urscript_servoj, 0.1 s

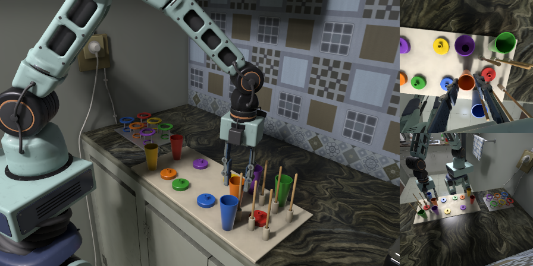R joints 59 33 3 102 -2 46 -55, 303 -410 98, 0 1 -100, 1 -100 -1, 43. Torso joints 390. Base. Camera -378 -642 560, 81 41 -42, 46 -89 2
servoj([1.0300, 0.5676, 0.0595, 1.7864, -0.0433, 0.7964, -0.9549])
rq_move(176)
set_torso([0.390])
set_base([0.000, 0.000, 0.0000])

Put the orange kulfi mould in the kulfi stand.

servoj([1.0290, 0.5529, 0.0602, 1.7866, -0.0420, 0.8105, -0.9541])
rq_move(181)
